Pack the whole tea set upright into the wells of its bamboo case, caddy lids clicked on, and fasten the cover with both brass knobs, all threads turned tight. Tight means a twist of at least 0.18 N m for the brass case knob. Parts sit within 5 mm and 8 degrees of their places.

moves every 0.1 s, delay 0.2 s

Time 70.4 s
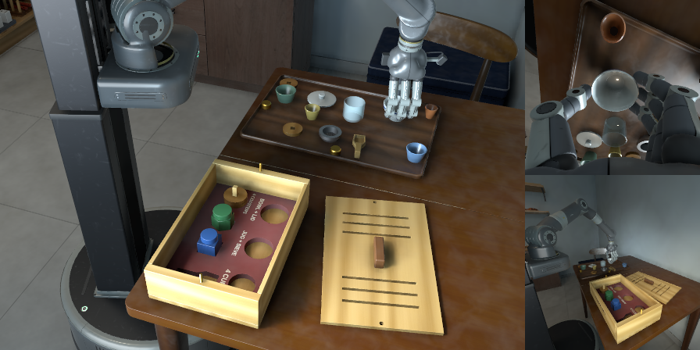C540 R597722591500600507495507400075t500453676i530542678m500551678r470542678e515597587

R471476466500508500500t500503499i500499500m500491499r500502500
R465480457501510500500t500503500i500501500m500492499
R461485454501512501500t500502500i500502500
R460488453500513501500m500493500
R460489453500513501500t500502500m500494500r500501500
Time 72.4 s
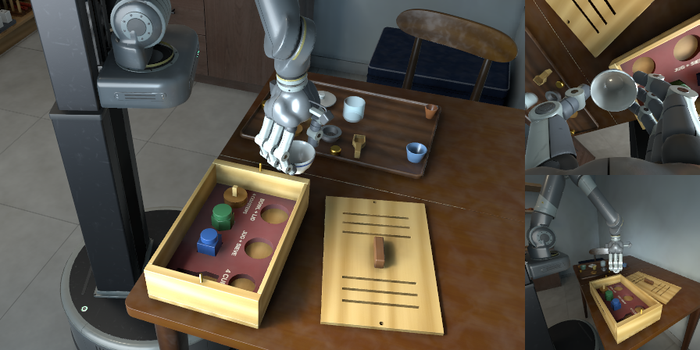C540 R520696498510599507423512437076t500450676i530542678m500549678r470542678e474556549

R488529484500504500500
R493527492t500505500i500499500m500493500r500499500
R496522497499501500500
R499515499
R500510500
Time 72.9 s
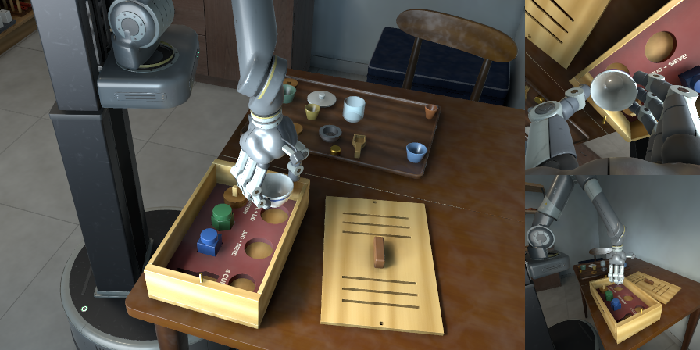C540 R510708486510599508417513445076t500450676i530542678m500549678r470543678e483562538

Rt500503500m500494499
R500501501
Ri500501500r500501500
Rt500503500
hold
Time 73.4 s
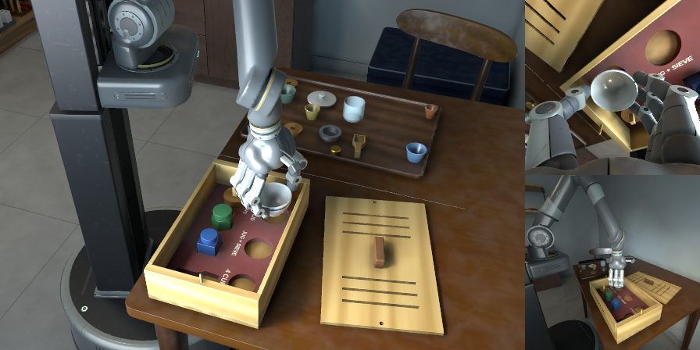C540 R510713486510599507417512446076t500450676i530542678m500549678r470542678e486564535

hold
R501501500t500505499i500499500m500493499r500499500
R502502500
R501504500
R500506500m500494500
R500508500t500503500
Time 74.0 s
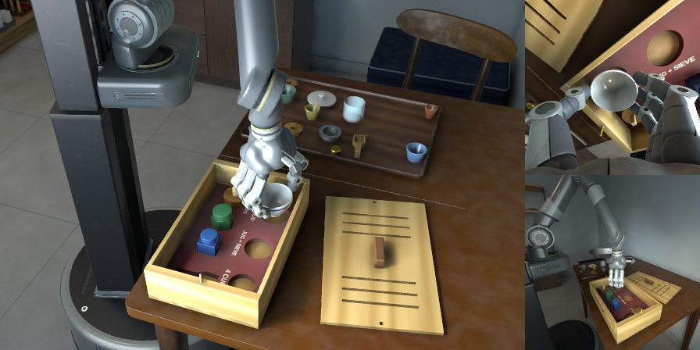C540 R511714486510599507417512446075t500450676i530542678m500549678r470542678e486565535

R500510500
R500509500i500501500m500494500r500501500
R500506500t500502500
R500503500
Rt500503500
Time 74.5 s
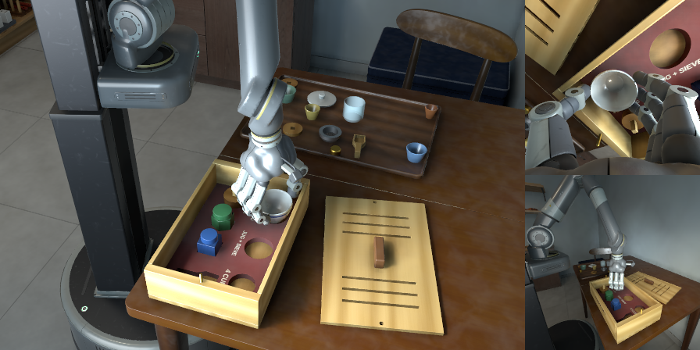C540 R510719486510599507417512446076t500450676i530542678m500549678r470542678e489567533

Rt500504500i500499500m500493499r500499500
R500499500t500505499
Rt500504500m500494500
Rt500501500i500501500m500498500r500501500
R500500500t500499500m500501500
Rt500497500i500503500m500502500r500503500
Rt500496500i500504500m500504500r500504500
Rt500495500i500505500m500504500r500505500
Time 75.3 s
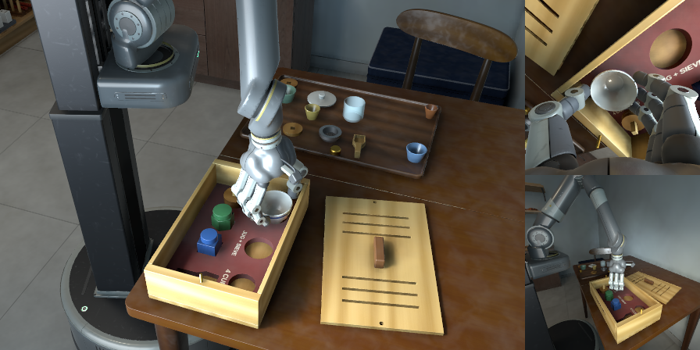C540 R510720486510599507417512446078t500449676i530542678m500550678r470543678e489567532

Rt500495500i500508500m500503500r500508500
Rt500495500i500507500m500500499
Rt500495500m500499500
hold
R501498501
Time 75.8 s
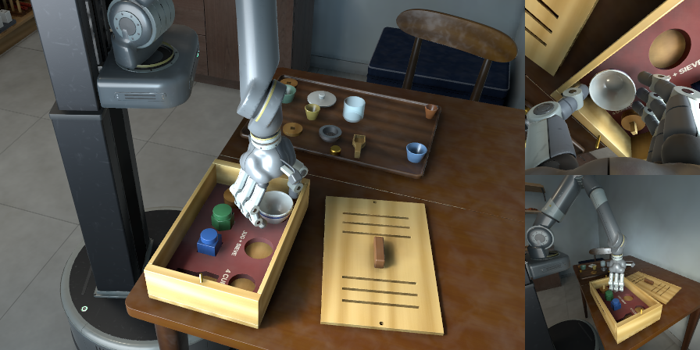C540 R510720485510599507417512446084t500445676i530551678m500553678r470551678e489567532

R501489501t500495499
R501478502
R500464503
R502455508
R505456523500498500500t500499500
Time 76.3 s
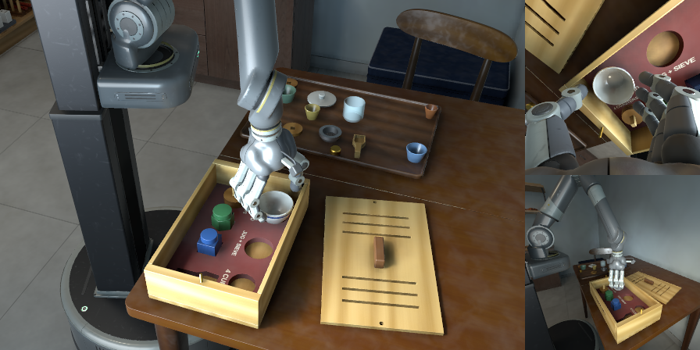C540 R510713486510599506417512446085t500444676i530552678m500553678r470552678e487565535

R507466538500496501500t500503500
R510482550500495502500t500504501
R511497557500495501500
R511505561500495501500
R510506562500495501500
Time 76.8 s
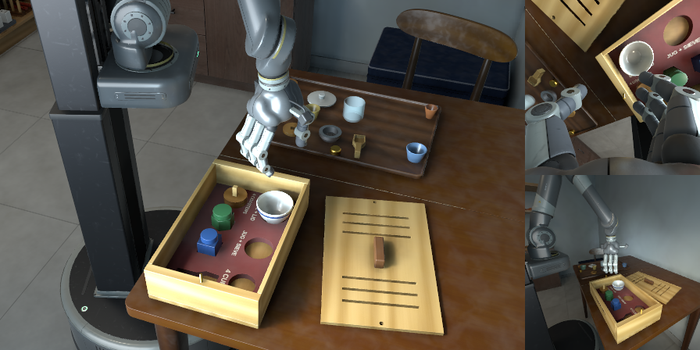C540 R514696504509599506420511441086t500443676i530552678m500553678r470552678e469553550

R510506564500494501500t500501500
R509506564500494500500
R508506564500495500500
R506506565501495501500
R505506566501495500500
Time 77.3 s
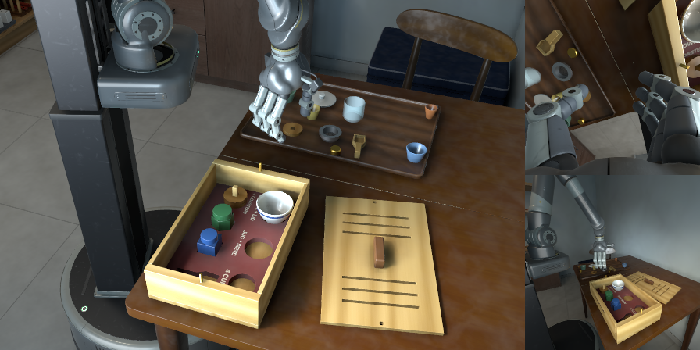C540 R519699539507600506426509433084t500445676i530552678m500553678r470552678e462551560

R504506565500495500500
R502505564500494500500
R502506564501494500500
R501506563501495501500
R499507562500495501500
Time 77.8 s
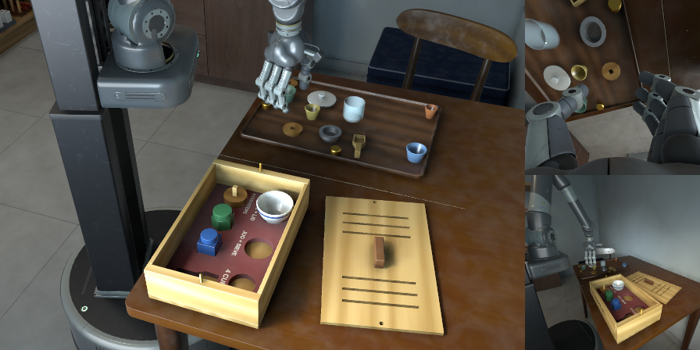C540 R521703575506600505433508426084t500445676i530552678m500553678r470552678e461552571

R499508558500495500500e502509531
R499511552501495500500e503511530
R499514542501496500500e507512525
R499516530501498500500
R500515517501499500500
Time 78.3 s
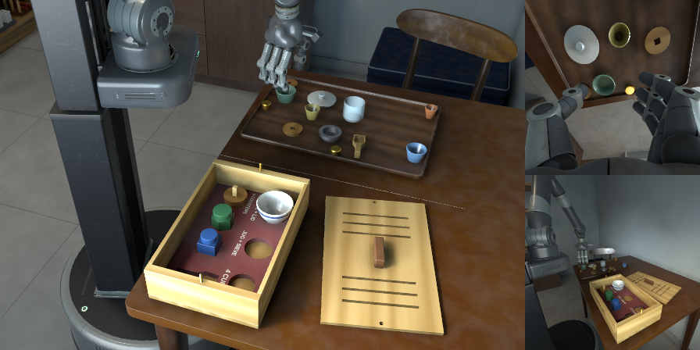C540 R520708606504600505440506420084t500445676i530552678m500552678r470552678e463557588

R500512507501499500500
R500507502
hold
hold
hold
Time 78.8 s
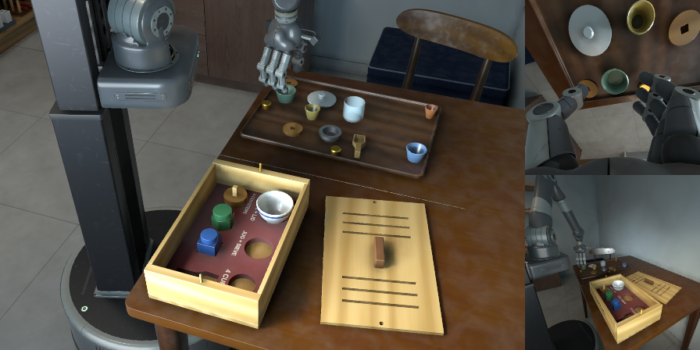C540 R520714613504600505442507419084t500445676i530552678m500552678r470552678e467561595

hold
R500504499t500505500i500495500m500495500r500495500
R500507499
R500509500t500505500i500495500m500495500r500495500
R500509500t500505500i500495500m500495500r500495500
R500508500t500501500i500499500m500499500r500500501
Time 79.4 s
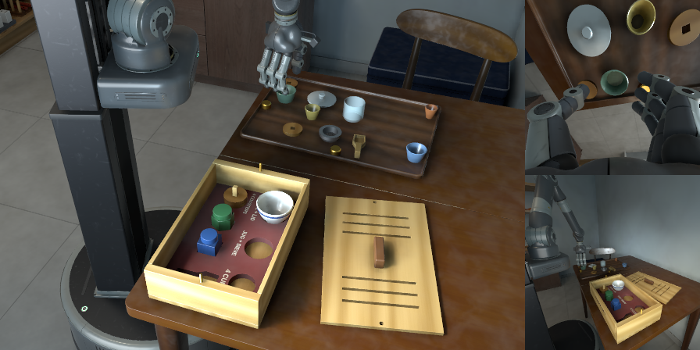C540 R520716613504600506442507419078t500448676i530549678m500549678r470549678e468562596

R500508499t500504499i500498500m500498499r500498500
R500509499t500503500i500498500m500498500
R500509500t500505500m500497500r500497500
R499508500t500501500i500500501m500500501r500499500
R499508499i500499500m500499500r500499500
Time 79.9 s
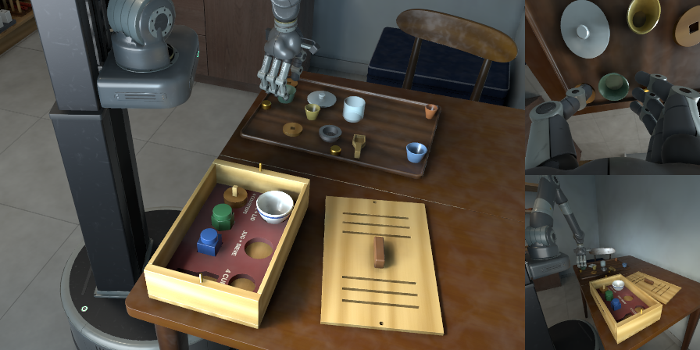C540 R520721613504600506442507419070t500452676i530545678m500545678r470546678e472564598

R500508499
R500506500
R500503500
hold
hold
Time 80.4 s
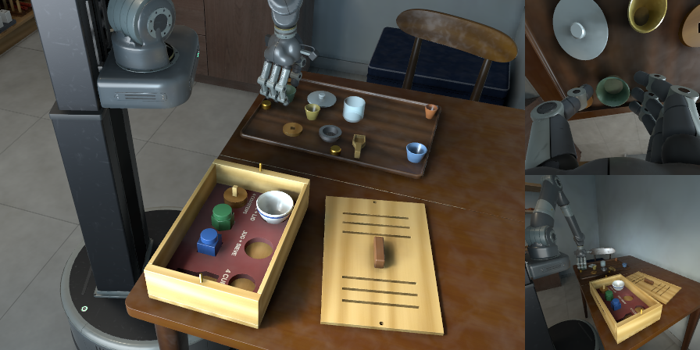C540 R520725613504600506442507419067t500454676i530544678m500544678r470544678e476567599

R500500500t500504500i500496500m500496500r500496500
Rt500505500i500495500m500495500r500495500
Ri500495500m500495500r500495500
Rt500505500i500495500m500495500r500495500
Rt500505500i500495500m500495500r500495500
Rt500501500i500499500m500499500r500499500
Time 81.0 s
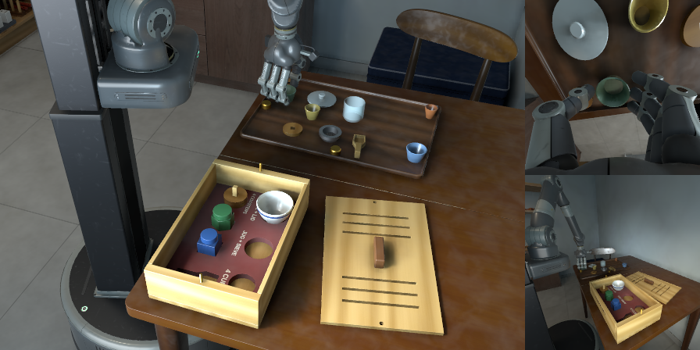C540 R520725613504600506442507419059t500457676i530540678m500540678r470540678e476567599

Rt500504500i500499500m500498500r500499500
Rt500508498i500497499m500495499r500497499
R500498500t500512498i500495499m500494499r500495499
R500490498t500510498m500493499
R500479495500502500500t500510498i500495499m500489498r500495499
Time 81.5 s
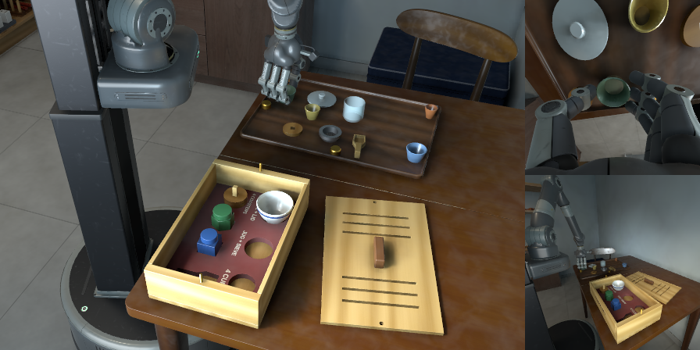C540 R520725613504600506442507419053t500462676i530535678m500538678r470536678e476567599

R500469484500506500500i500496500m500487498r500496500
R501465471500511500500t500506499i500498500m500490498r500498500
R502471458500516500500t500504500i500501501m500491499r500501501
R502480449500519500500t500502500m500492499r500502501
R502488443499520500500t500502500i500503501m500493499r500503501
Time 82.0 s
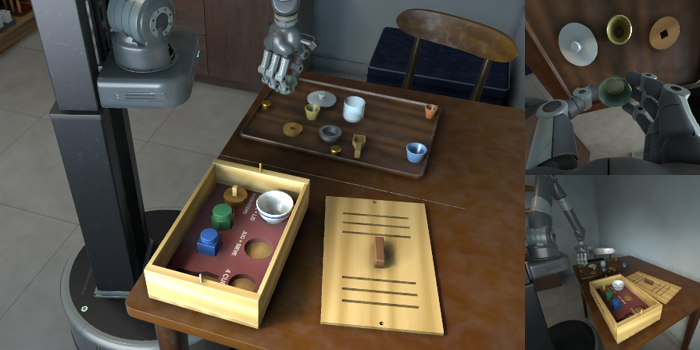C540 R520711603505600506432508427052t500464675i530530677m500539679r470530677e466559592

R501493440499520501500t500502500
R500495438499520501500t500501500i500502500m500494499r500502500
R500494436499520500500i500502500
R498494434499521500500
R497495433499521500500m500495499r500501500
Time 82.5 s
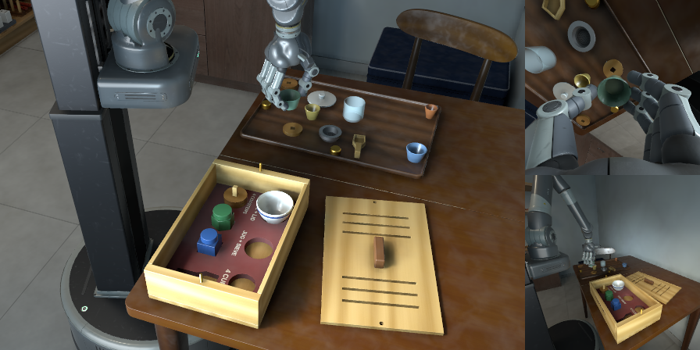C540 R521706571506600504410507457054t500462676i530533678m500539679r470533678e463554579

R495495432499521500500
R493495431499520500500t500503499m500493499
R491494431499520500500i500499500r500499500
R490495432499521501500t500504499
R489495433499521501500t500505499i500498500m500493499
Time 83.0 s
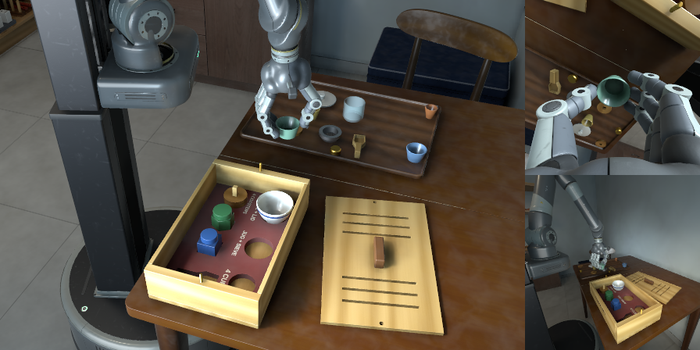C540 R518702534507600501400508495053t500461676i530534678m500538678r470534678e466553568

R488494433499520500500t500506499r500499500
R486494435499520500500
R485494436499521500500t500505499m500494499
R485494438499520501500t500503499i500501500e521511479
R484494440499520501500m500495499r500501500e521512477
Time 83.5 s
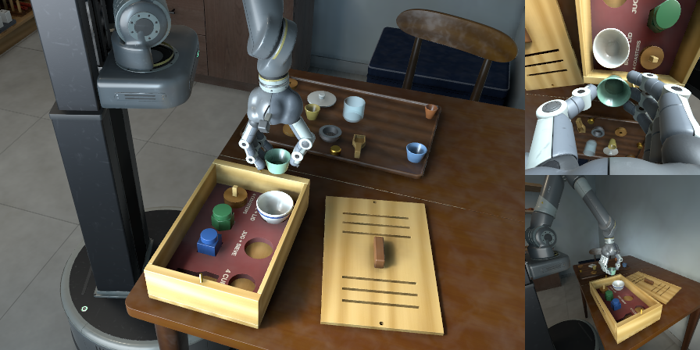C540 R512699498507600499406507534053t500462676i530532678m500538679r470533678e476556559

R484494442499521500500t500502500i500502500
R484494444499521500500i500501500
R484494446499520500500t500504500m500493499
R484495447499520500500t500506499i500499500r500499500
R484500449499520500500m500493499
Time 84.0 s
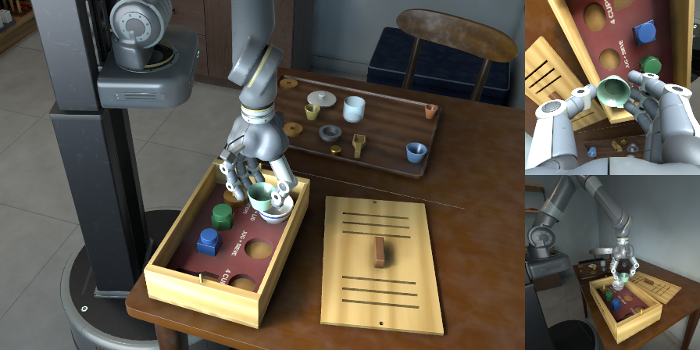C540 R503696465505600496427506568054t500461676i530533678m500538678r470533678e488564545

R486508453499518500500t500505499m500494499
R488518462499515500500t500504499
R491527471499512500500t500503499i500501500m500495499r500501500
R494531482499508500500t500502499
R497532490499505500500t500502500
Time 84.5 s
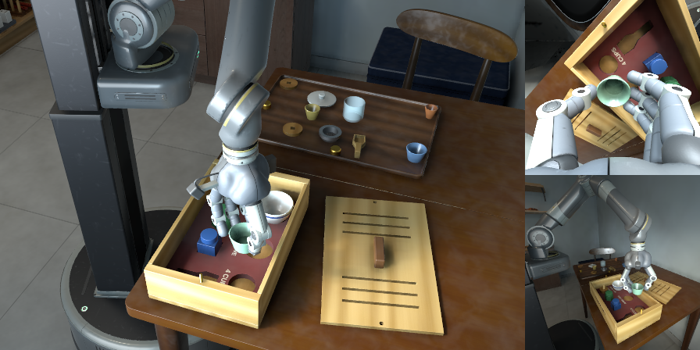C540 R496701440503600495453506588053t500462676i530533678m500538679r470533678e499577528

R499527495t500503500m500494499
R499521499t500506499i500498500m500493499r500499500
R499515500t500508499m500492499r500498500
R500511501t500507499e499502495
R500505500t500505499m500494499
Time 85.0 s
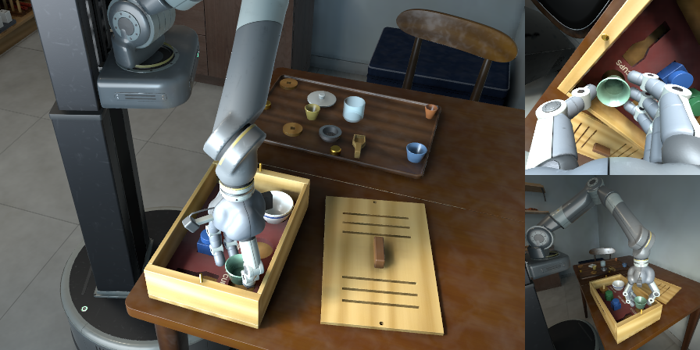C540 R494715435502600494459506591053t500462676i530533678m500538678r470533678e504587519

Rt500503499i500501500r500501500
Rt500502500m500494499
Ri500502500r500502500
Rt500502500m500495499
Rt500502499
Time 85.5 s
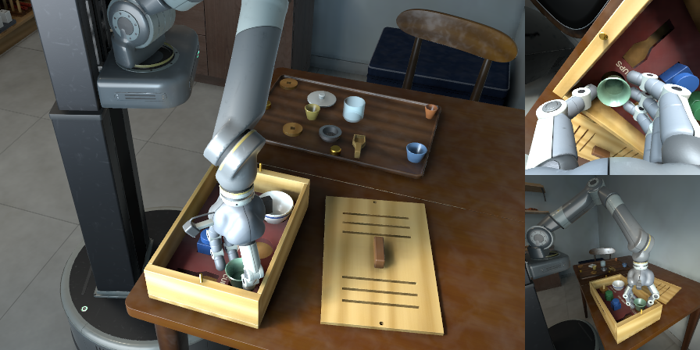C540 R494717435502600494459507591053t500462676i530532678m500538679r470533678e504588517

Ri500501500r500501500
hold
R500500500t500505499i500499500m500493499r500499500
R501501499500501499500t500508499i500497500m500492499r500498500
R501503498499501499500t500509498i500497499m500491498r500497499
R501504499
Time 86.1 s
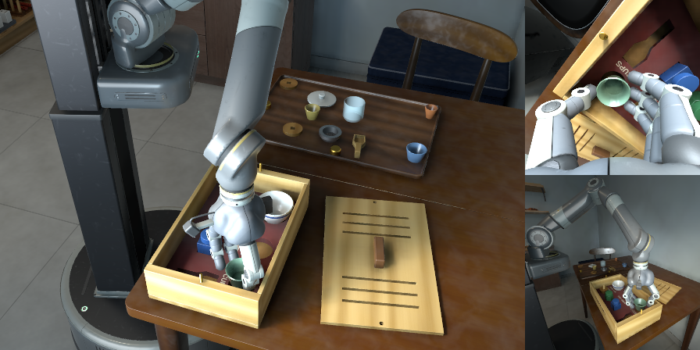C540 R494717435503600494459507591053t500461676i530534678m500538679r470534678e504588517

R501505500t500505499m500493499r500499500
R500506500t500503500i500501501m500493499r500501501
R499507500t500502500i500502501m500494499
R500506500t500502500r500502500
R500504500t500502500i500502500
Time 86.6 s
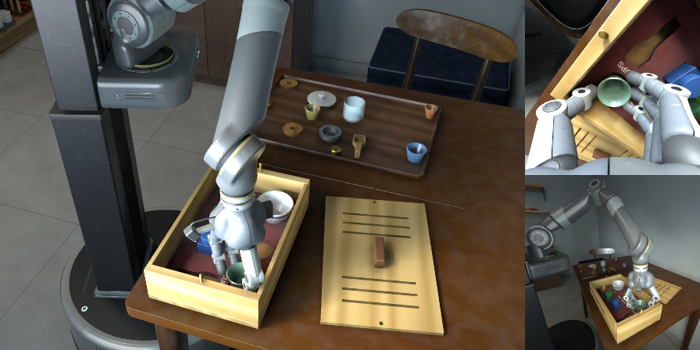C540 R495720435503600493460508591053t500462676i530532678m500539679r470532678e504589516

hold
Rt500502500m500495499r500501500
hold
Rt500503499m500493499
Ri500499500m500495499r500499500
Rt500501500i500499500m500498500r500499500
Rt500499500i500501500m500501500r500501500
Rt500498500i500503500m500503500r500503500
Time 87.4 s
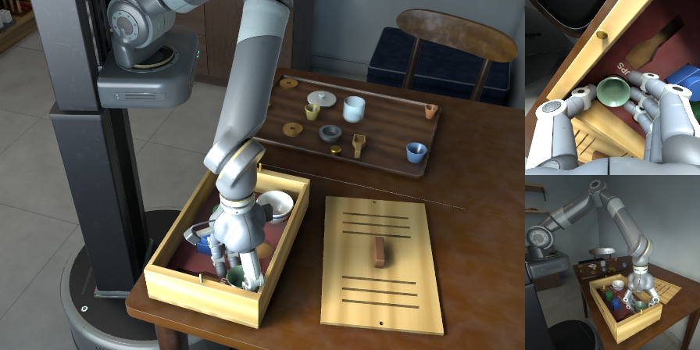C540 R495722435503600493460508591054t500461676i530533678m500538679r470533678e505590515

Rt500496500i500505500m500504500r500505500
Rt500495500i500505500m500505500r500505500
Rt500496500i500506500m500503500r500505500
Rm500500499r500504500
R501498500
R501490500
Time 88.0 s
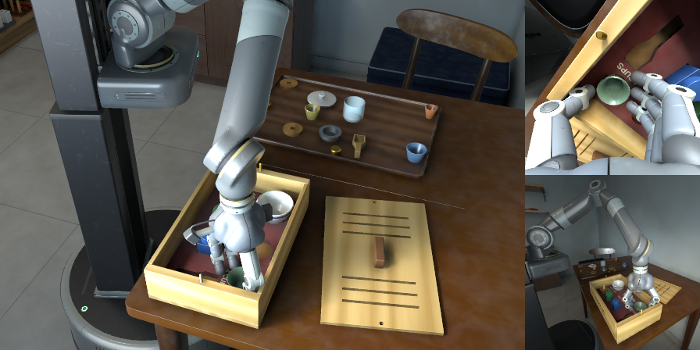C540 R495722435503600493460508591063t500457676i530540678m500543679r470539678e505590515

R502479501500499500500
R505465506500498500500
R510456511501497500500
R520457521501494500500t500500499
R530465530501492501500
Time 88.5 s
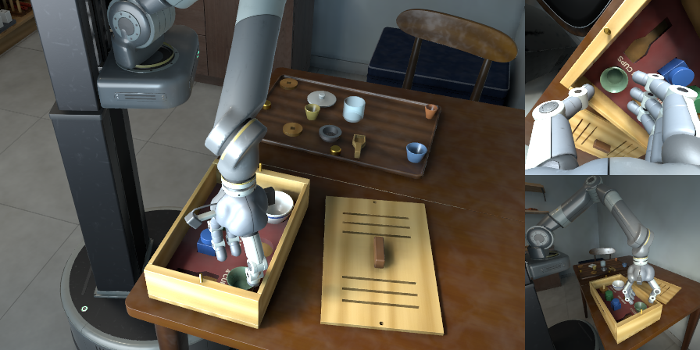C540 R496710436504600493458508590063t500456676i530541678m500542678r470541678e503585520

R538480538501490501500
R543492542502488501500
R543500543502488501500
R543503543502488501500
R543504543501488501500
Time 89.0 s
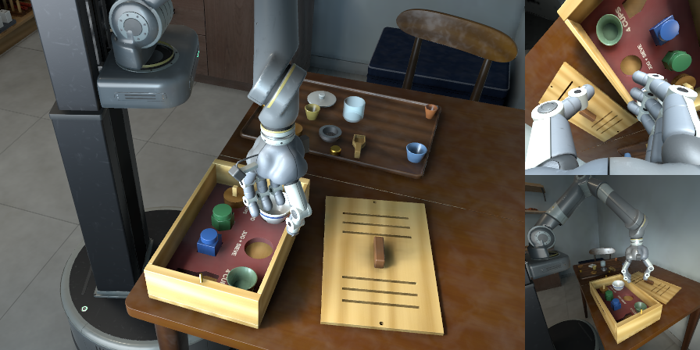C540 R515697455504600495442506581063t500456675i530541678m500542678r470541678e501575539

R543504543501488501500
R542504544502488501500
R542504543502488501500e503502521
R543503542501488501500e503503520
R543503543501488501500
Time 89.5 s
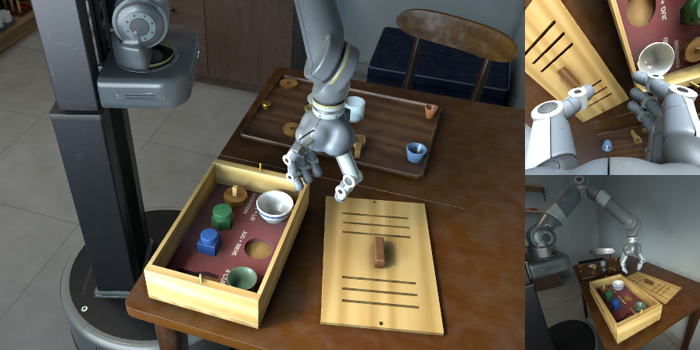C540 R538699480502600498425503566063t500456675i530541678m500542678r470541678e503575555

R543504544501488501500
R543504543501488501500
R543504542501488500500
R543503542501488500500
R542503543501488501500
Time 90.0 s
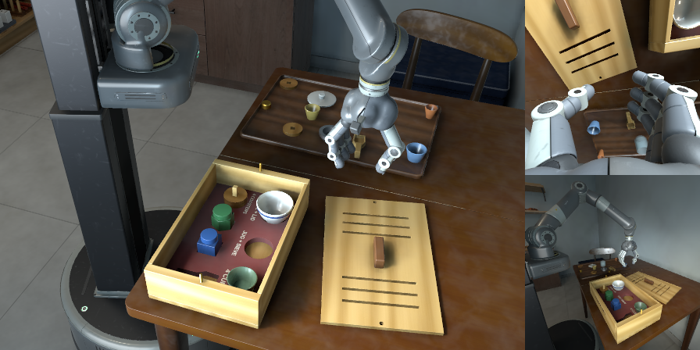C540 R562701504500600499412500547063t500456675i530541678m500542678r470541678e506579566

R542504543501488501500
R543504543501488500500
R542505542500488500500
R540508540500489501500
R536511537501490501500
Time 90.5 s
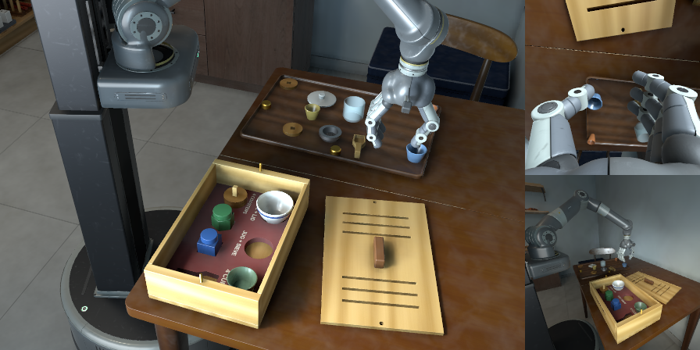C540 R585703528498600500403498526063t500456675i530541678m500542678r470541678e512588575

R529515528501492500500
R520517520501494499500
R511516511
R505513504500499499500
R501507501
